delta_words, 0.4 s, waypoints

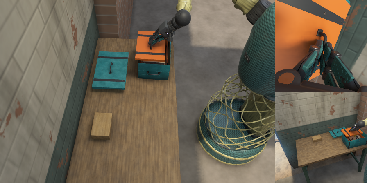R 83 958 1080, -67 74 6, -73 -68 7, 6. Camera 1191, 0 81 59, 100 0 0

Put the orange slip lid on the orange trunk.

R right 28 down 1 away 45 tipaway 0 close 6
